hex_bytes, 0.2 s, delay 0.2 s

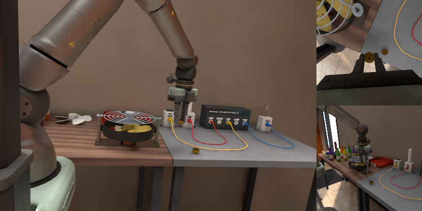R 101 198 806, -1 100 -1, 77 1 63, 25. Base. Camera 1130, 2 18 98, 100 -9 0

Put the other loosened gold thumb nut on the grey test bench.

7FA8179F68118019A7FFD800800800
